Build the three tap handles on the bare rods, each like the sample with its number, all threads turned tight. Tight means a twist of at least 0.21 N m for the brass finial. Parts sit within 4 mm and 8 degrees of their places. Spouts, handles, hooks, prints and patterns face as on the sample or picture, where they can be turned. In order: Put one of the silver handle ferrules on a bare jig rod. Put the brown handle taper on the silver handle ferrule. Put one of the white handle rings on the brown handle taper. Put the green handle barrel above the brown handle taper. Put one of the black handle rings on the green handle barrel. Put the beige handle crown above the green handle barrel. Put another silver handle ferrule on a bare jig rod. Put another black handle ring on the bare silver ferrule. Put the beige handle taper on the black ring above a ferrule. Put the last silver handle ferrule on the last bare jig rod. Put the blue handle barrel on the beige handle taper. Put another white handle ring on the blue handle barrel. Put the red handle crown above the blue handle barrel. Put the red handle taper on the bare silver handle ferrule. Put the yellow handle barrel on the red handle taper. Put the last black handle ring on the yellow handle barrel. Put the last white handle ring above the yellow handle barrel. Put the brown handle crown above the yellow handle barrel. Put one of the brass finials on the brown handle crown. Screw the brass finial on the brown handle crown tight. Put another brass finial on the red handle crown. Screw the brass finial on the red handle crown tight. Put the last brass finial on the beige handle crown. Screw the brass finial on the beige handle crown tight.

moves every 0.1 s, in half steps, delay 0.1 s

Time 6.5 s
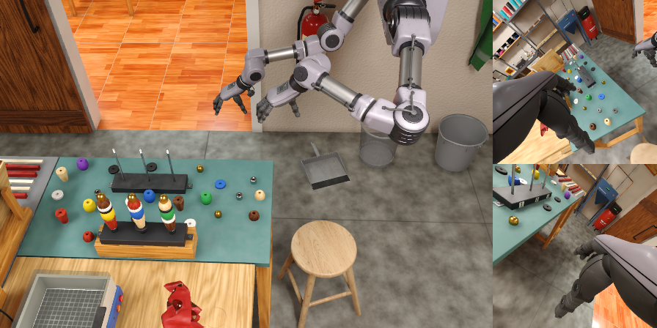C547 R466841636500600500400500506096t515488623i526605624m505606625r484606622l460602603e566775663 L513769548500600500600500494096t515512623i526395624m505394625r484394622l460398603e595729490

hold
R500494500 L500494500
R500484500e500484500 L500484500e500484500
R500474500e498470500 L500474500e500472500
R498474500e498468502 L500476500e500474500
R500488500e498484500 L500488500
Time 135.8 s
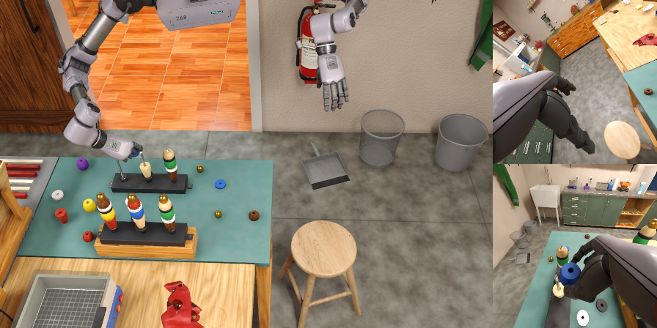C547 R384811553511586550594507468024t514520624i523573626m505544563r488542556l472539551e332762612 L550764562500600500479500598096t515512623i526395624m505394625r484394622l460398603e584724657

hold
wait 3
R505500514
R510500525
R510502533
R512502533498500500500
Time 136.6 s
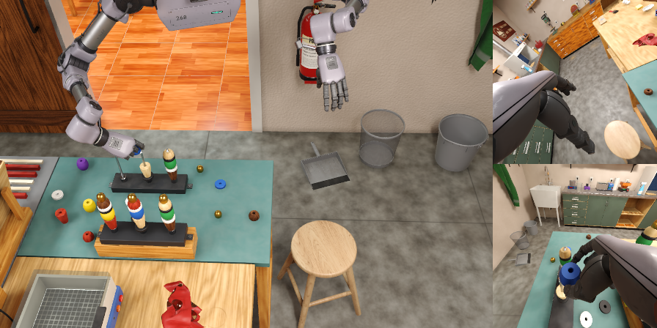C547 R385811557511586550594507468024t514520624i523573626m505544563r488542556l472539551e331762614 L550764562500600500479500598096t515512623i526395624m505394625r484394622l460398603e584724657

R510502527
R507504518t504514497i499485496m500501500r500501499l500501500
R502504508
R500506502
R500510500
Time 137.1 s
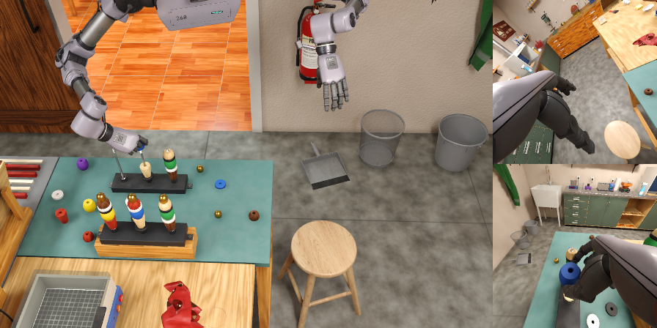C547 R387812562511587549594506468025t515519624i523572625m505545563r488543555l472540551e329760619 L550764562500600500479500598096t515512623i526395624m505394625r484394622l460398603e584724657

R500514500
R500526500
R500542500
R500558500
R500566500
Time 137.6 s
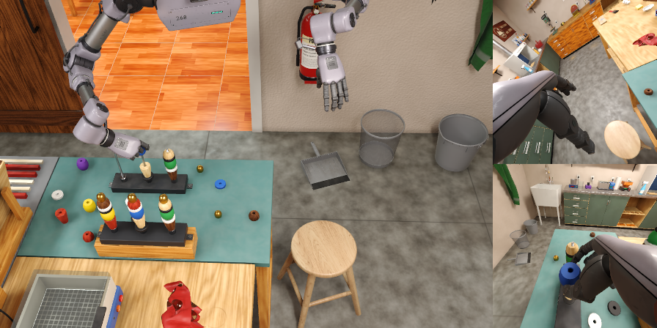C547 R387820562511586549594506468025t516519624i523572625m505545563r488543555l472540551e334765620 L550764562500600500479500598096t515512623i526395624m505394625r484394622l460398603e584724657

R500566500500500502500
R498558500
R498542500
R500526500
R500512500t502515498
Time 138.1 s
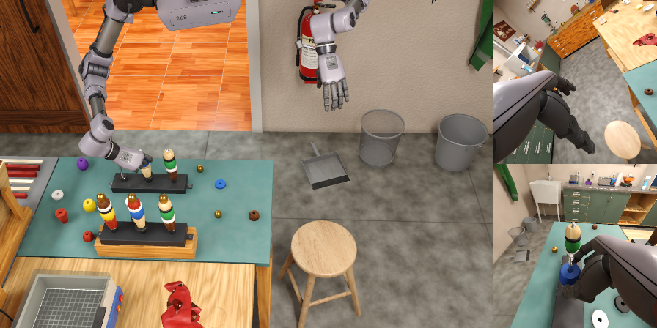C547 R387835562511586549594507468025t516519624i523572625m505545563r488543555l472540551e345774621 L550764562500600500479500598096t515512623i526395624m505394625r484394622l460398603e584724657

hold
hold
hold
R491492479t501511498i499489498
R477486453500504500500t501504499i500496499
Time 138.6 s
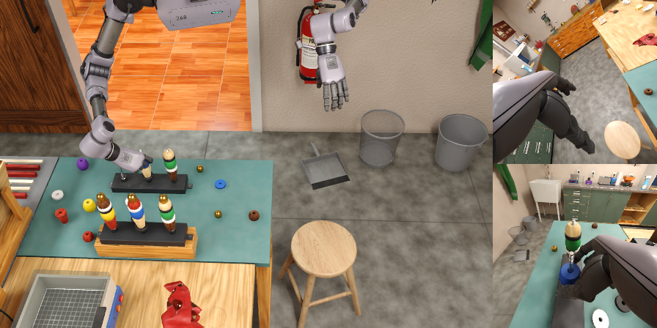C547 R387835562511586549594507468025t515519624i523572625m505545563r488543555l472540551e346775621 L550764562500600500479500598096t515512623i526395624m505394625r484394622l460398603e584724657

R456480431498524500500t499499500i500499500
R437480424500544500500i500503500
R426486428500562500500t499492501i501508501m500499505r500498504l500499503
R424490430498574500500t500492500i501509500m500499506r500499505l501498505
R418494439498578500500t500492500i501508500m500500506r500500507l501498506
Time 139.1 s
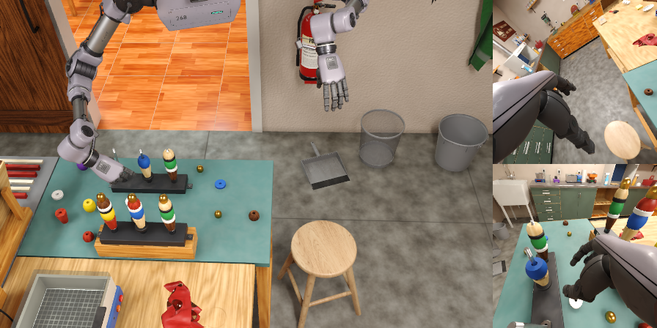C547 R373831543527586542577507437027t515518624i523574625m505545565r488542557l472540552e337767613 L550764562500600500479500598096t515512623i526395624m505394625r484394622l460398603e584724657

R419498447498580500500t500495500m500500506r500499506l500499505
R419502457498580500500m500499505r500499505l500499504
R420508469498578500500m500499504r500498504
R421516479498578500500
R421522489498578500500m500500501
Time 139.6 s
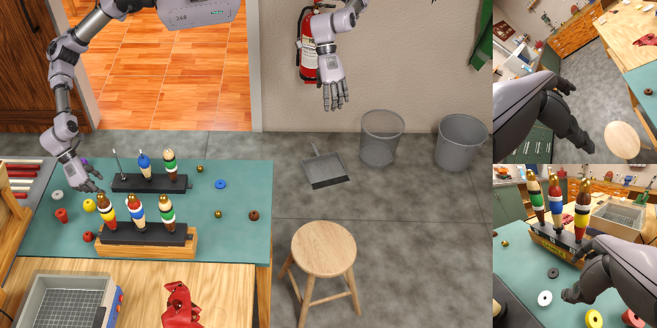C547 R352832530548587513516507401036t515511624i524581625m505544573r489540565l473537559e323753619 L550764562500600500479500598096t515512623i526395624m505394625r484394622l460398603e584724657

R424526501498576500500m500500501
R428526510498570500500
R435528520498566500500
R440530530498564500500
R442532538498562500500
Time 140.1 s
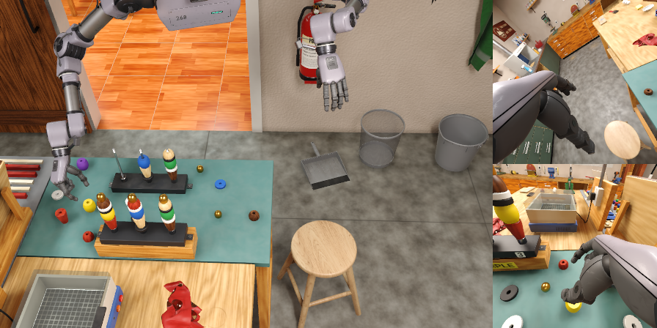C547 R333838530546587481452506412036t515511624i524581625m505544574r489540566l473537559e325756632 L550764562500600500479500598096t515512623i526395624m505394625r484394622l460398603e584724657

R444532543498560500500
R449532547498556500500
R447534555498558500500
R442536564498564500500
R436538572498566500500
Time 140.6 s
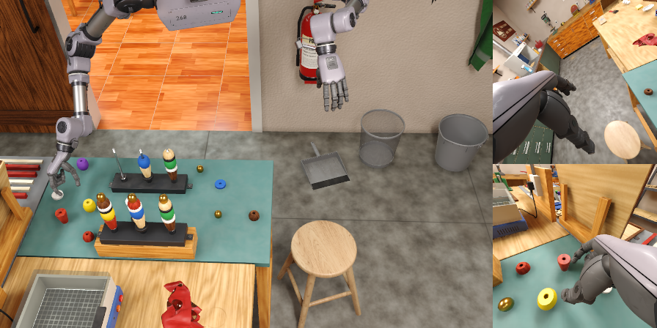C547 R317847543529587459413506450036t515511624i524581625m505544574r489540566l473537559e331760642 L550764562500600500479500598096t515512623i526395624m505394625r484394622l460398603e584724657

R438538574498564500500
R444534569500560500500
R453530559500552500500
R465522544500538500500
R478516529500526500500
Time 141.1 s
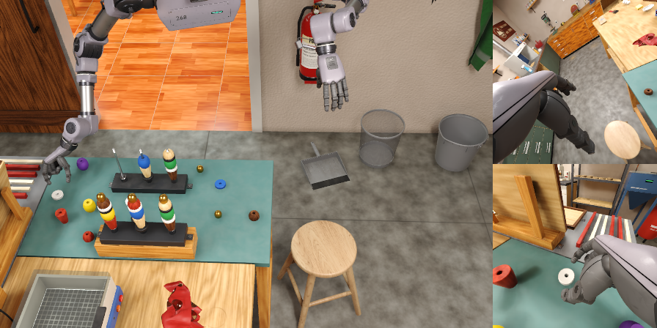C547 R301856560504586449400505502036t515511624i524581625m505544574r489540566l473537559e337764646 L550764562500600500479500598096t515512623i526395624m505394625r484394622l460398603e584724657

R487510517500516500500
hold
R498500500
hold
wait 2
R497516482
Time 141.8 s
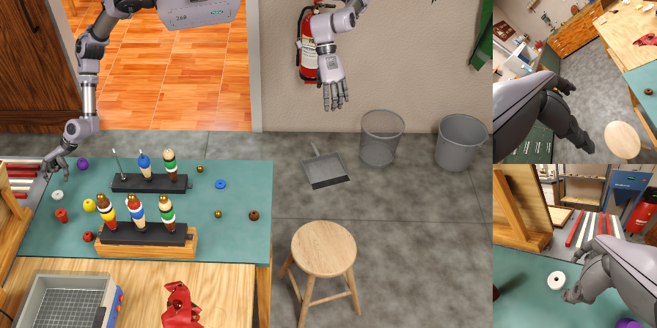C547 R298858563499586449401505511036t515511624i524581625m505544574r489540566l473537559e338765646 L550764562500600500479500598096t515512623i526395624m505394625r484394622l460398603e584724657

R496532466502500502500
R498542462
R496544470
R497536480
R499524490
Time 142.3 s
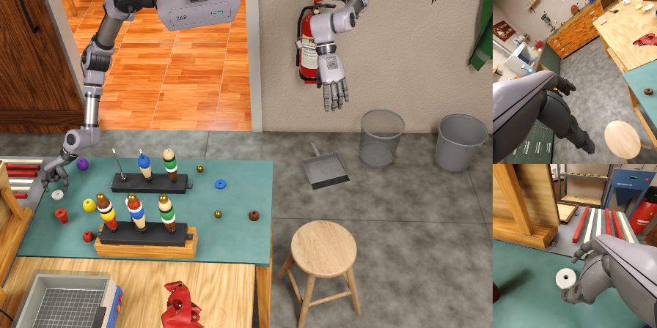C547 R297866556498586450401505511036t515511624i524581625m505544574r489540566l473537559e345773636 L550764562500600500479500598096t515512623i526395624m505394625r484394622l460398603e584724657

R500514498
R500504500
hold
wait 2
Rt499503500i500497500
Rt499504500i499495500
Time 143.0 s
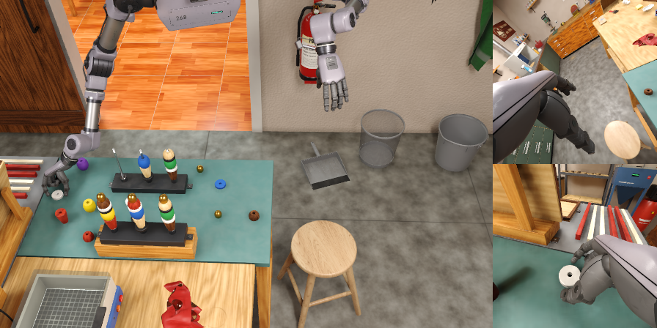C547 R297869555499586450401505511036t516511624i524581625m505544574r489540566l473537559e348775632 L550764562500600500479500598096t515512623i526395624m505394625r484394622l460398603e584724657

hold
Rt499504500i499496500
Rt499504500i499496500
Ri499496500
Rt499505500i499496500
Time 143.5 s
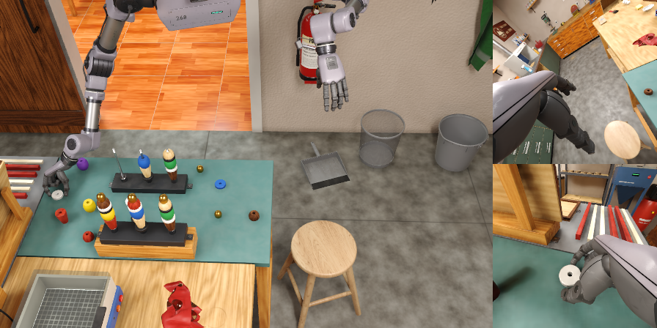C547 R297869555499586450401505511032t516512624i523575625m505544574r489540566l473537559e347775632 L550764562500600500479500598096t515512623i526395624m505394625r484394622l460398603e584724657

Ri499496500
Ri499496500
Rt499506500i499496500
Ri499496500
Rt499502500i500499500
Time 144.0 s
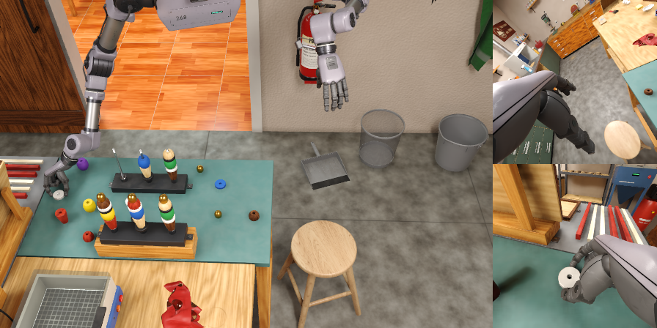C547 R297869555499586450401505511029t516512625i522569626m505544574r489540566l473537559e347775632 L550764562500600500479500598096t515512623i526395624m505394625r484394622l460398603e584724657

Rt500508499i500495499m500500499r500500499
Rt500513498i499490497m500500497r500500497l500500498
Rt500517497i499487496
Rt500517498m500500497r500500497l500500497
R498490502t500517498i499487497m500500497r500500497
R500468502m500500497l500500498
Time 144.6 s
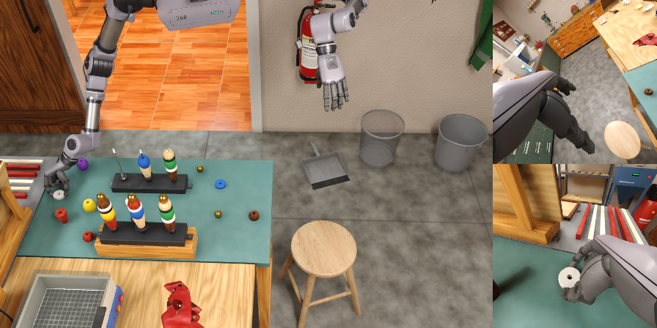C547 R297869554499586450401505511027t515513624i522567625m505544571r489540563l473537557e348775632 L550764562500600500479500598096t515512623i526395624m505394625r484394622l460398603e584724657

R510442495500494500500t503514499i499489497m500500497r500500497l500500498
R525424488500484500500t503508500i499492498m500500497r500500497l500500498
R539416484500476500500t503507500m500500497l500500498
R549414479500470500500t503509499i499491497m500500497r500501498l500501498
R553418479500468498500t502511499i499490497m500500497l500501498
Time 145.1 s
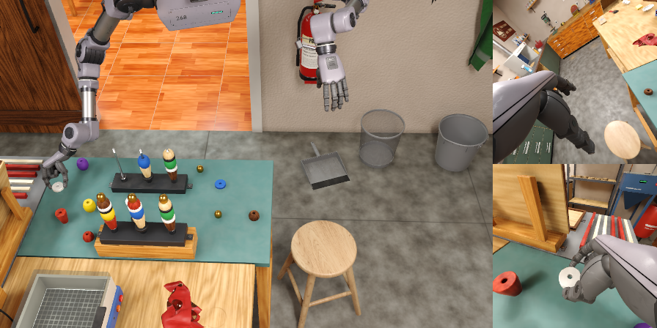C547 R302853553504587450400505501026t514514625i522568626m505544566r489540559l473537554e337766643 L550764562500600500479500598096t515512623i526395624m505394625r484394622l460398603e584724657

R559420478500466498500t502513498i499488497m500501498r500501498
R565420482500466500500t502515498i499487497m500501498r500501499l500501499
R569428488500470500500t502516498i499486496r500501499l500501499
R578434493500474498500i499485496r500502499
R582442499500480498500l500501499
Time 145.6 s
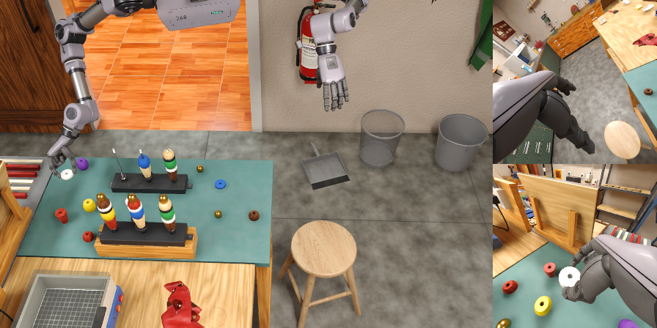C547 R320831548518587454404505472026t515515624i522568626m505545563r488542557l473539552e323748647 L550764562500600500479500598096t515512623i526395624m505394625r484394622l460398603e584724657

R588450505500482498500t503515498l500501499
R593458510500486498500
R595466518500488500500
R598472524500488500500t503513498i499487496
R594480530500484498500t503511499i499489497
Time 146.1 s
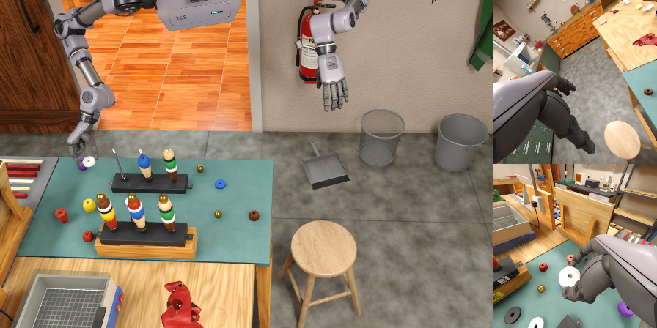C547 R344818551525587458410505457026t515515624i522568626m505545563r488543556l472540551e325748653 L550764562500600500479500598096t515512623i526395624m505394625r484394622l460398603e584724657

R592484537500480498500t502510499i499490497
R591490545500476498500t502511499i499489497
R585496549500472498500t502510499i499490497
R575500552500470500500t502512499i499489497
R559504547500474500500t502513498i499487496
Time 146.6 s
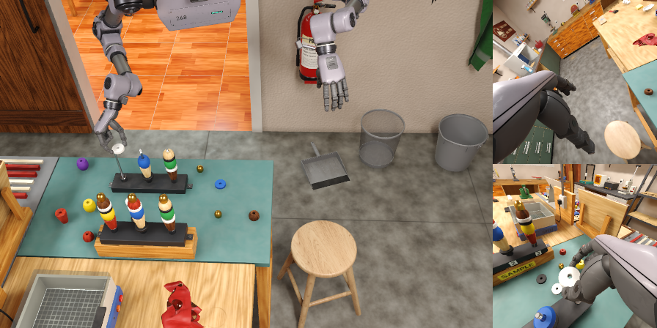C547 R369814562533587463420506441027t516515625i522568625m505545563r488543556l472540551e353761673 L550764562500600500479500598096t515512623i526395624m505394625r484394622l460398603e584724657

R540504534500480498500t502515498i499486496
R525504523500484498500t502516498i499485496
R513502511t502513498i499488496
R504502506t501509499i499492498
R500502502500498498500t501507499i499493498m500500501r500500501l500500501
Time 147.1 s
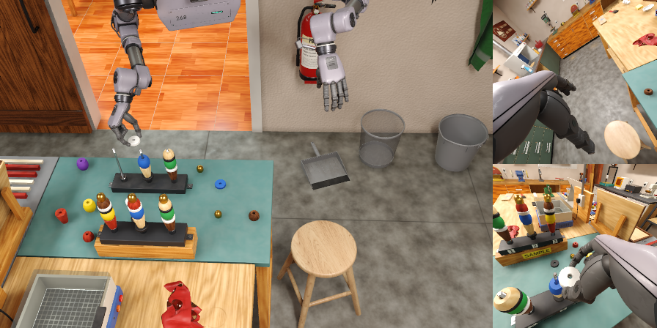C547 R379815570539587469430506428026t515515624i522568625m505545563r488543556l472540551e367760683 L550764562500600500479500598096t515512623i526395624m505394625r484394622l460398603e584724657

Rr500499501
Rt502507500m500500502
Rr500499501l500500501
hold
hold
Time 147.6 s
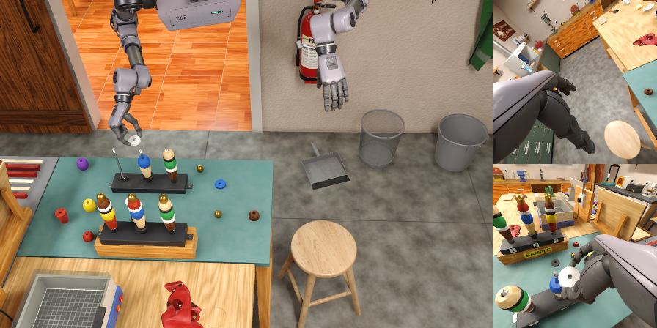C547 R380815571540586469431506428028t516514625i522568625m505545564r488542557l472540552e366759683 L550764562500600500479500598096t515512623i526395624m505394625r484394622l460398603e584724657

R509500489
R517500477
R522502471
R518502473
R517502477
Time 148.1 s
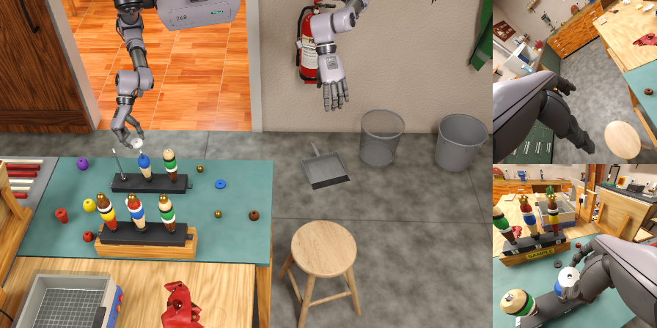C547 R382815567540586469431506428028t516514625i522568625m505545565r488542557l472540552e372764681 L550764562500600500479500598096t515512623i526395624m505394625r484394622l460398603e584724657

R511504483
R506504492
R500506498
R500510502
R500514500
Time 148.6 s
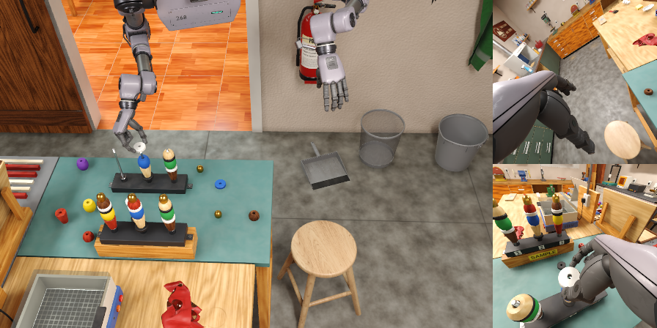C547 R385816563540586469431506428028t516514625i522568625m505545565r488542557l472540552e378768677 L550764562500600500479500598096t515512623i526395624m505394625r484394622l460398603e584724657

R500524500
R498534500
R500542500t500508499i499494499
R500544500
R500534500
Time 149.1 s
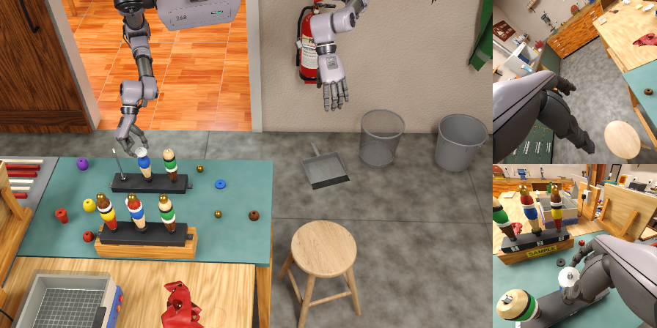C547 R385824563540586469431506428028t516514625i522568625m505545565r488542557l472540552e378769676 L550764562500600500479500598096t515512623i526395624m505394625r484394622l460398603e584724657

R500520502
R500510500
hold
Rt502509499i499491498
Rt502511499i499490498m500500499r500501499l500500499
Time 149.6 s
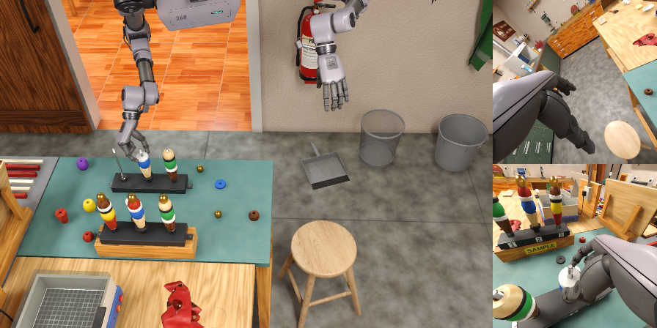C547 R385829563540586469431506428027t515514624i522568626m505545565r488542557l472540552e378770676 L550764562500600500479500598096t515512623i526395624m505394625r484394622l460398603e584724657

R496500504t501509499i499492498
R483494517t500503500i500498500r500500499l500500499
R468486530t499500500i500501500m500500501r500499501l500500501
R456470533500504502500t499499500i500501500m500500501l500500501
R453456523500506502500t500496500i501506500m500499503r500499503l500499503
R456448505500506500500t500494500i501511500m500499505r500499505l500499504
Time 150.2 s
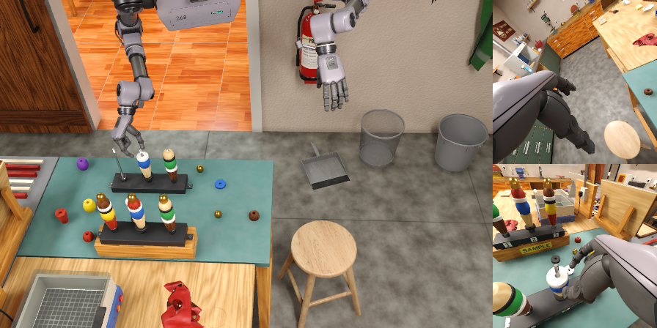C547 R379826568539587469430506429026t515515624i522568626m505545565r488542557l472540552e368764679 L550764562500600500479500598096t515512623i526395624m505394625r484394622l460398603e584724657

R455448487t500493500i501512500m500500506r500499506l500498505
R452460461500496500500t500496500i501509500m500500506r500499505l500499504
R444476437500488500500t500499500m500500505r500499504l500499503
R439490421500482502500t500502500
R439500411500476502500l500500501
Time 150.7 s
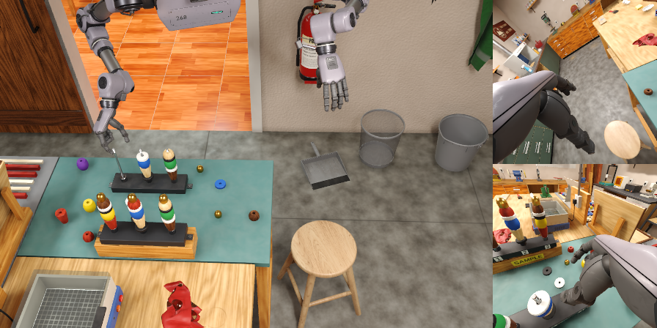C547 R366815562540587470431506428039t515508624i524581626m505544572r489540564l473538558e333748666 L550764562500600500479500598096t515512623i526395624m505394625r484394622l460398603e584724657

R442510407500474500500t500503500l500500501
R442518405500476500500t500502500
R443530411500480500500
R445542417498484500500
R452554427498488502500
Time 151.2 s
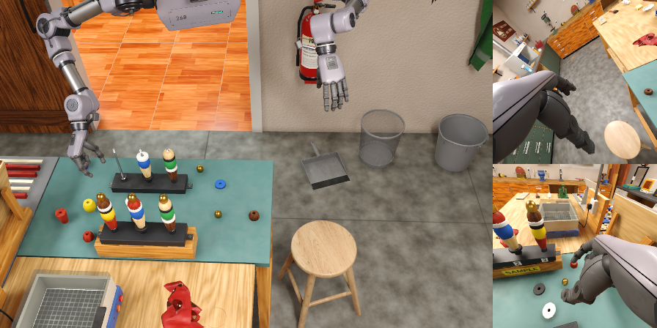C547 R350819537546587480449507414036t515511624i524581626m505544574r489540566l473538559e315739637 L550764562500600500479500598096t515512623i526395624m505394625r484394622l460398603e584724657

R456566431500492502500
R458576434
R463580444500502502500
R467586450500506502500
R469590454500506502500
